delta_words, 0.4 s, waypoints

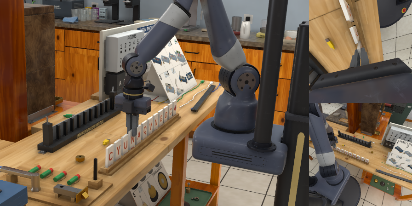R -51 514 1424, 0 100 0, 93 0 -38, 7. Base. Camera 1389, 1 28 96, 100 -5 0

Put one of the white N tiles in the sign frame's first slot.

R left 14 up 58 away 4 tipaway 0 close 6 B500500500
